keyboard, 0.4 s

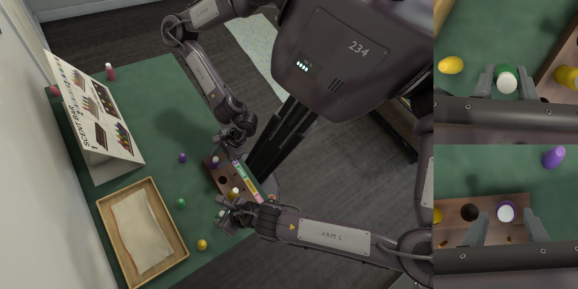R 130 819 390, -29 94 -17, -52 -1 86, 50. L 141 834 184, -29 94 19, 53 0 85, 31. Base. Camera 909, 13 87 48, 99 -15 0

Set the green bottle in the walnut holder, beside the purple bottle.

R> a23 r41 w39 e4 L> a10 r32 w34 q4 x10
